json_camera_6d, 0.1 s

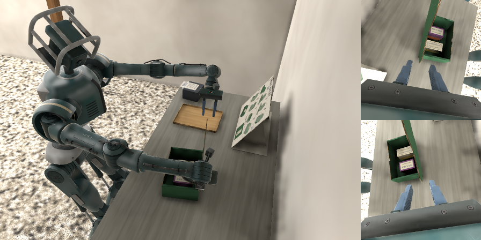R 79 226 1143, 5 29 95, 99 13 -9, 40. L 139 -31 1476, -12 99 6, -99 -12 8, 40. Base. Camera 1136, 2 -79 -62
{"right": {"position": [0.079, 0.226, 1.143], "rotation": [0.148, -0.947, 0.284, 0.988, 0.126, -0.094], "gripper": 0.040}, "left": {"position": [0.139, -0.031, 1.476], "rotation": [-0.086, 0.047, -0.995, -0.989, -0.123, 0.080], "gripper": 0.040}, "base": [0.000, 0.000, 0.000]}

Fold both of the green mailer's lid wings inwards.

{"right": {"position": [0.079, 0.229, 1.153], "rotation": [0.144, -0.948, 0.285, 0.988, 0.121, -0.097], "gripper": 0.040}, "left": {"position": [0.136, -0.020, 1.476], "rotation": [-0.088, 0.050, -0.995, -0.989, -0.120, 0.082], "gripper": 0.040}, "base": [0.000, 0.000, 0.000]}
